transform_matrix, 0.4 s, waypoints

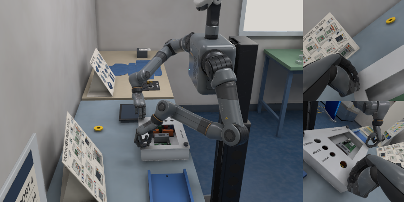R 385 -159 93, 1 -1 -100, -9 100 -1, 16, tips 16 30 123, 25 64 124, 6 61 124, -13 40 60. L 385 152 94, -2 1 -100, -100 -9 2, 17, tips 18 -29 123, 25 -63 125, 6 -62 124, -13 -40 61. Base. Camera 450 1497 928, -7 -91 -41, -100 7 1
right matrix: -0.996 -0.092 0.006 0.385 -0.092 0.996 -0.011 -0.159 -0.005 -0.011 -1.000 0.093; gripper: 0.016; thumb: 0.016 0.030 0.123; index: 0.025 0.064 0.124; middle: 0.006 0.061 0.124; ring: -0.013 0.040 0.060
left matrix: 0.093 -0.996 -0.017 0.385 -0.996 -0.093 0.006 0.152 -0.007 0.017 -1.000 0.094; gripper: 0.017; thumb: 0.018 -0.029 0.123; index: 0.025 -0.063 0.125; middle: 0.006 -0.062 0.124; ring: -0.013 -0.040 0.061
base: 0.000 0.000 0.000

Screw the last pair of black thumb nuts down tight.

right matrix: -0.798 0.603 0.011 0.385 0.603 0.798 -0.005 -0.156 -0.012 0.003 -1.000 0.093; gripper: 0.001; thumb: 0.018 0.041 0.121; index: 0.024 0.058 0.123; middle: 0.006 0.058 0.123; ring: -0.013 0.041 0.058
left matrix: -0.618 -0.786 -0.013 0.385 -0.786 0.618 0.000 0.151 0.008 0.010 -1.000 0.094; gripper: 0.002; thumb: 0.018 -0.041 0.121; index: 0.024 -0.058 0.123; middle: 0.006 -0.057 0.122; ring: -0.013 -0.041 0.058
base: 0.000 0.000 0.001
